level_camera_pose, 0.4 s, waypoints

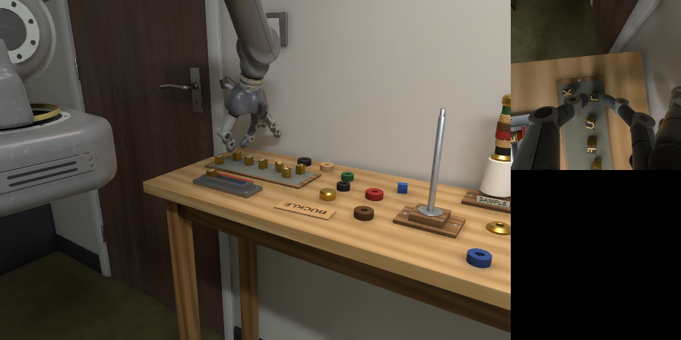R -55 289 1087, -22 93 31, 73 -5 68, 23, tips 0 -24 176, 30 124 157, 0 22 178, -30 125 157. Camera 348, -1 32 95, 100 2 0
R486572522478593531573495568023t500500500i500500500m500500500r500500500

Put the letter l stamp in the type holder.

R486576521477593530572495569021t500502500m500498500r500500501
